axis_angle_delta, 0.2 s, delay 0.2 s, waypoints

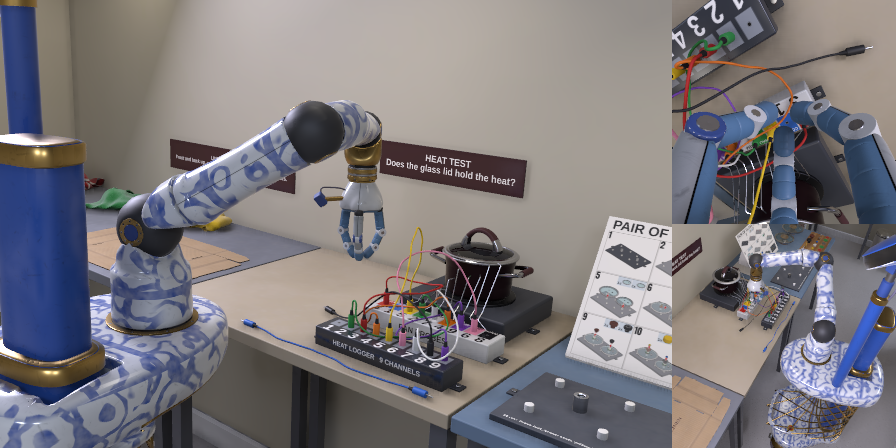R 445 -208 172, -1 -3 -100, 93 36 -2, 13, tips 0 -14 147, 12 7 147, -13 7 146. Base. Camera -832 -868 590, 84 48 -24, 50 -87 4

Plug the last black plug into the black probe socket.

position: 1.9 3.6 -4.0; rotation: 0.00 0.00 -1.00 6.0; gripper: 1.3; thumb: 0.0 0.0 0.0; index: 0.0 0.0 0.0; middle: 0.0 0.0 0.0
base: 0.0 0.0 0.0
